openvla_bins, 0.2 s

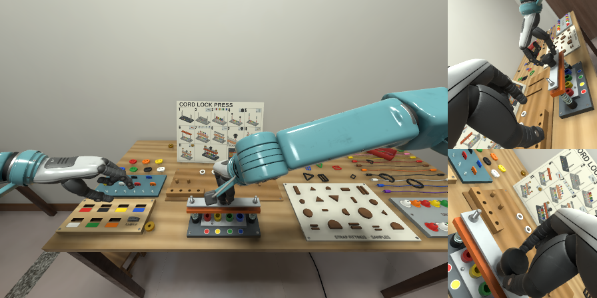R 1 123 418, 0 82 57, -39 -53 75, 21, tips 14 21 124, 14 70 125, 7 44 63. L -255 102 361, 34 67 66, -84 53 -10, 25, tips 15 -19 125, 16 -74 126, 6 -44 74. Base. Head 0 35. Camera 495, 0 -81 -58

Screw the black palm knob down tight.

129 128 128 128 193 175 17 128 128 128 128 128 128 128 128 128 128 128 128 128 128 128 66 128 128 128 128 128 128 128 128 128 128 128 128 128 128
